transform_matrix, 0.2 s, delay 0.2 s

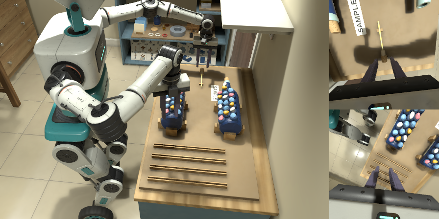R 415 -229 244, 0 0 -100, 97 23 0, 36. L 618 335 73, -1 0 -100, -99 14 1, 45. Base. Camera 385 -976 988, 1 72 -69, 100 -1 0
right matrix: -0.229 0.973 0.003 0.415 0.973 0.229 0.000 -0.229 -0.001 0.003 -1.000 0.244; gripper: 0.036
left matrix: -0.135 -0.991 -0.009 0.618 -0.991 0.135 -0.004 0.335 0.005 0.009 -1.000 0.073; gripper: 0.045
base: 0.000 0.000 0.000

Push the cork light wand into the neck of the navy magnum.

right matrix: -0.231 0.973 0.002 0.415 0.973 0.231 -0.001 -0.229 -0.002 0.002 -1.000 0.244
left matrix: -0.135 -0.991 -0.004 0.618 -0.991 0.135 -0.003 0.336 0.004 0.004 -1.000 0.070
